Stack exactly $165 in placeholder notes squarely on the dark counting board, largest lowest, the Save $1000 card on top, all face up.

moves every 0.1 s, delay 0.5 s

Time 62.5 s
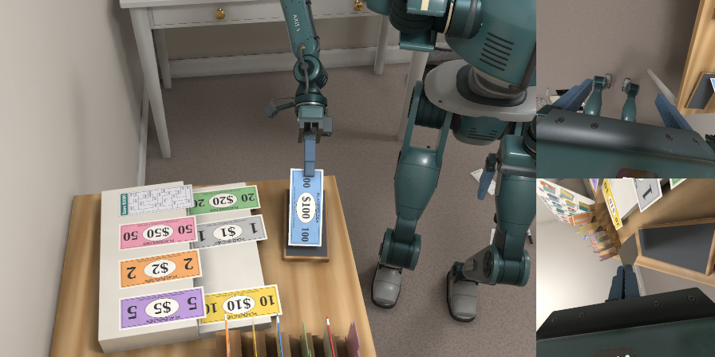C549 R521723441496549413503587549002e514663557 L606701407500600501402500522110e681655406

hold
R502512501501500500500
R503524504
R502528510501501500500
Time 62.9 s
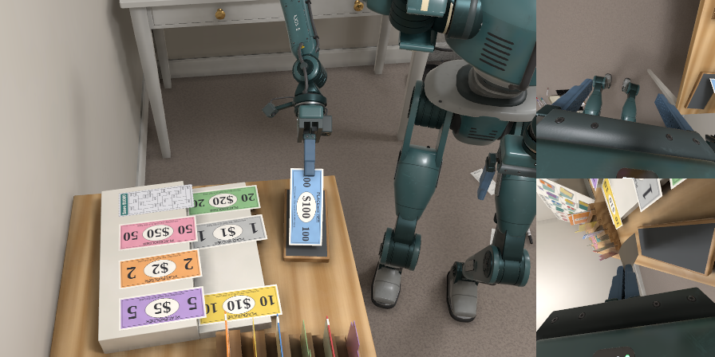C549 R521723442497549413502587549002e514662557 L606701407500600501402500522110e681655406

R502528516
R502529517
R502529514
R501526510
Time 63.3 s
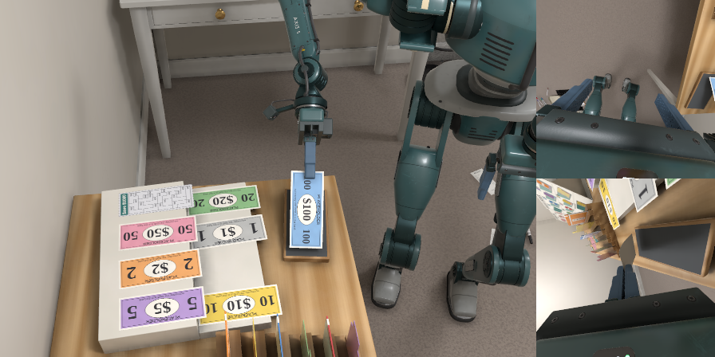C549 R521727442497550413503587550002e514664557 L606701407500600501402500522110e681655406

R500522508e503510501
R498517507502500501500e491494492
R499512504e482484485
R501506500500500500511e483486484
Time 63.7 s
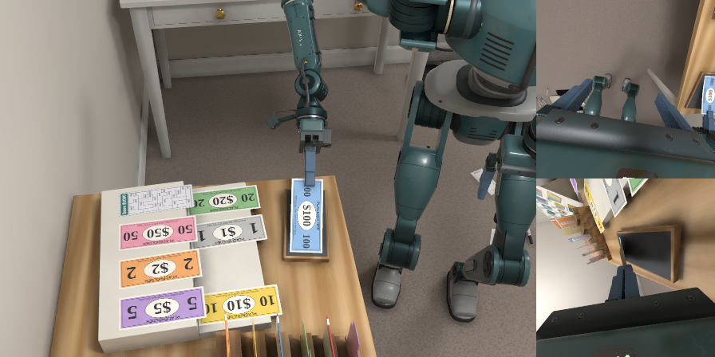C549 R522739448496550414503586550002e519674561 L606701407500600501402500522110e681655406

R502501499e491493490
Re498497499
Re500499501
hold
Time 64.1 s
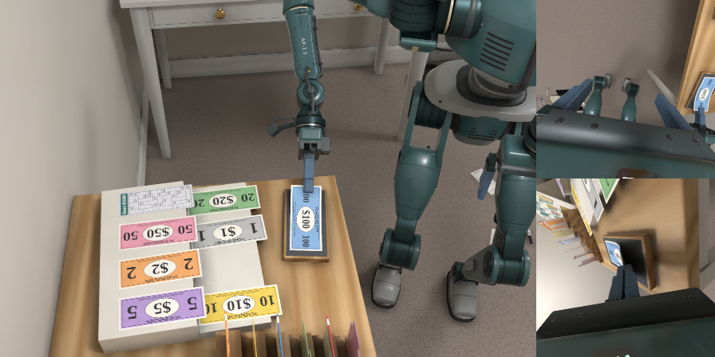C549 R522747451495551414502586551002e520678562 L606701407500600501402500522110e681655406

hold
hold
R500497510
R498492518500502500517
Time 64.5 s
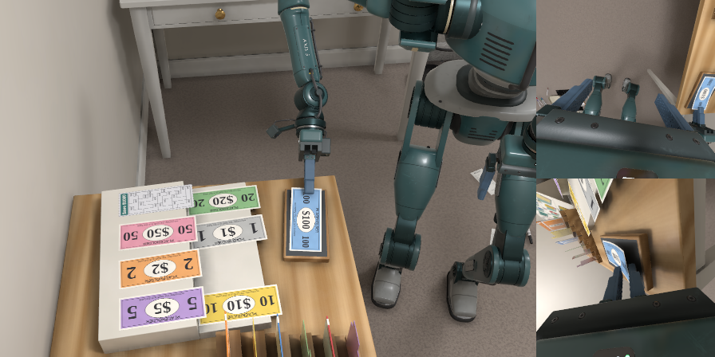C549 R522748451496551414503586551013e516674558 L606701407500600501402500522110e681655406

R486484510499511500500e502480504
R472477493499520500500e480471480 Le500500500
R463476480499526500500e470478466 Le500502500
R459479476499530500500e471493462 Le501502500
R458485475500533500500e471507457
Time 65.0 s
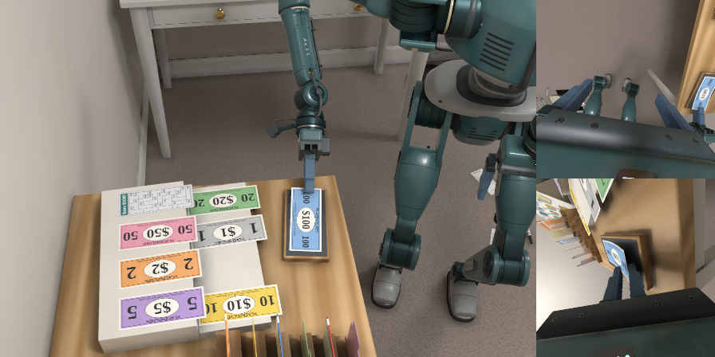C549 R522748452496551414503586551013e517674560 L606701407500600501402500522110e681655406

R458492475500533500500e471512448
R458496474500533501500e471510438
R459499474500533500500
R459500474501533500500
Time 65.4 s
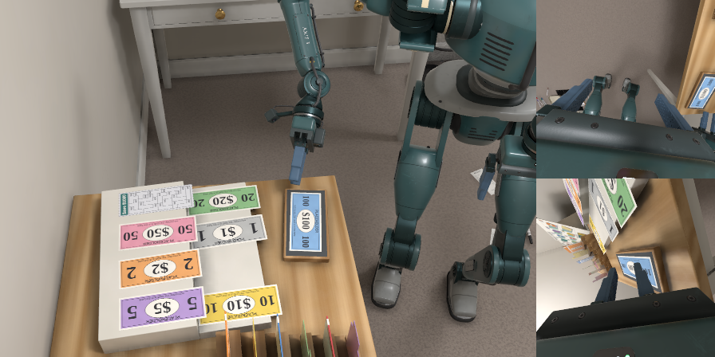C549 R512739452474550417516587547030e513665555 L606701407500600501402500522110e681656406

R460499475501532500500
R465498477500529500500
R471499480500524501500
R480499486500517501500
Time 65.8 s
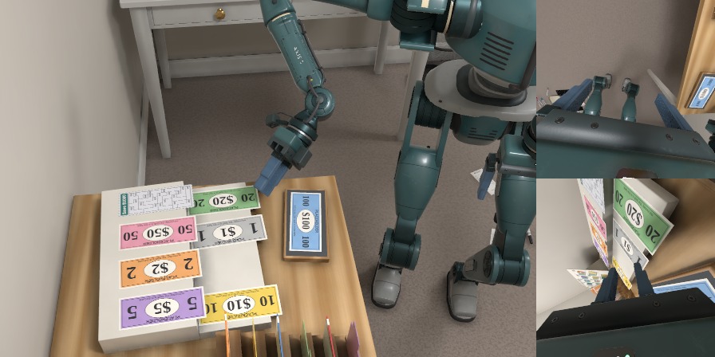C549 R494735441439550438536587535030e501668534 L606701407500600501402500522110e681656406

R489499493500510500500
R495499497500505500500
R498500498
R499500499
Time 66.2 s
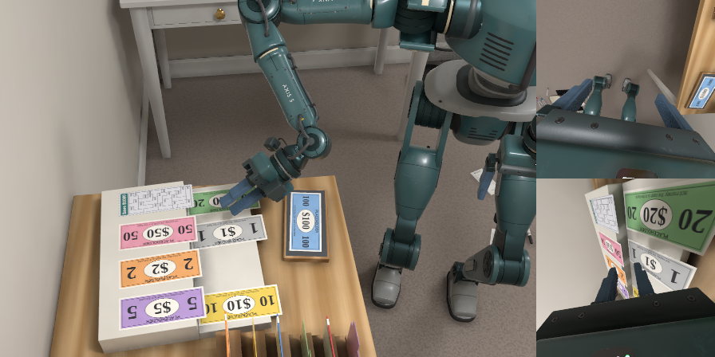C549 R477735431419551472548586516030e496671508 L606701407500600501402500522110e681656406

R499500500
hold
hold
R493507498500501500500
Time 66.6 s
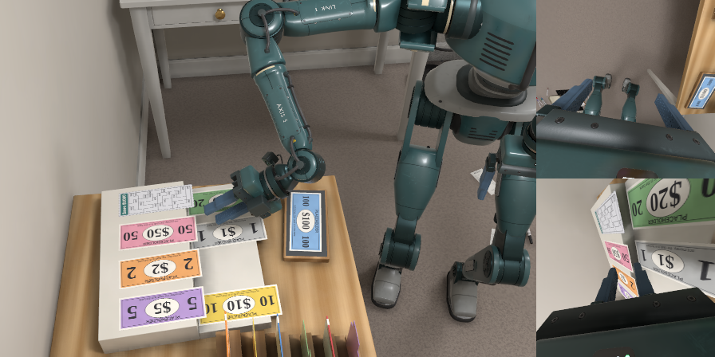C549 R471735427415550487550586507030e497671497 L606701407500600501402500522110e681656406

R486514497
R482515497500501500500
R483511497
R484507497
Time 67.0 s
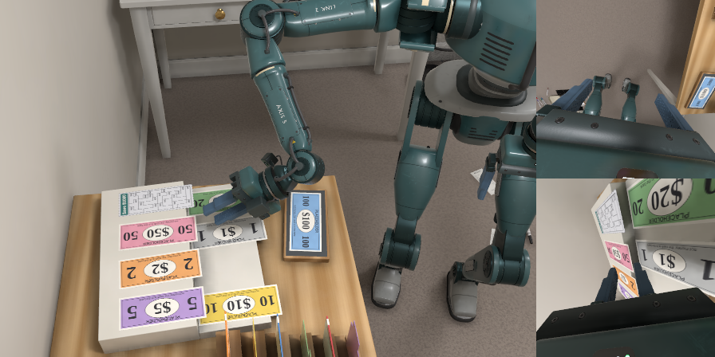C549 R471735427414550487550586507030e497671497 L606701407500600501402500522110e681656406

R485505498
R489503499
R494501499
hold
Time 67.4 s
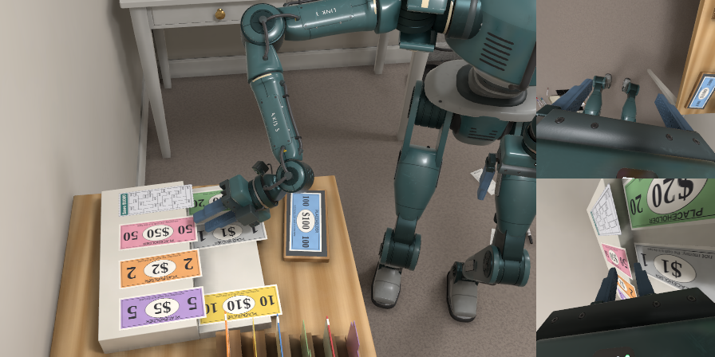C549 R465740425414550488550586506030e497673495 L606701407500600501402500522110e681656406

hold
R500501500500500500470
hold
R500500500
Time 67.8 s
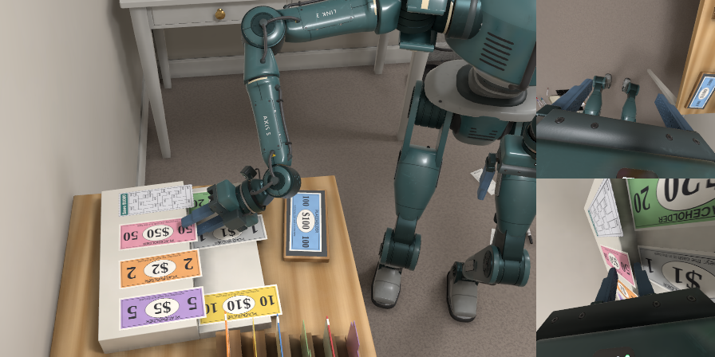C549 R459742425414550488550586506030e498674494 L606701407500600501402500522110e681656406

hold
hold
hold
hold
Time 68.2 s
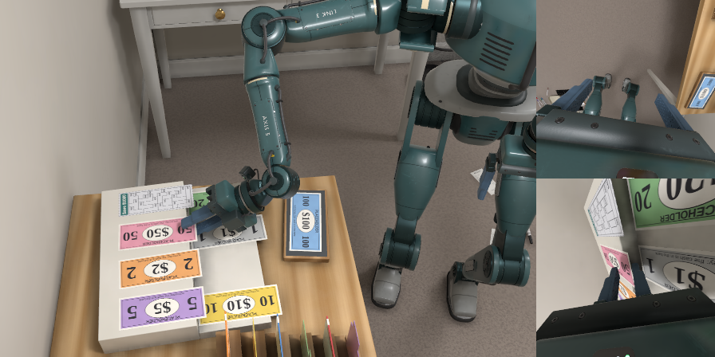C549 R459742424414550488550586506019e498674494 L606701407500600501402500522110e681656406

hold
R501485500
R502469500
R503456501
R504450501500499500500
R510450502500495500500
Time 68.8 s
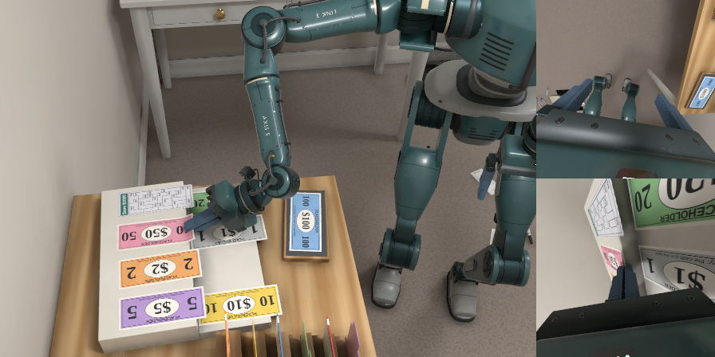C549 R459742424414550488550586506002e498674494 L606701407500600501402500522110e681656406

R519457505500489500500
R532477509500480500500
R544497512500471501500
R550508514500466501500
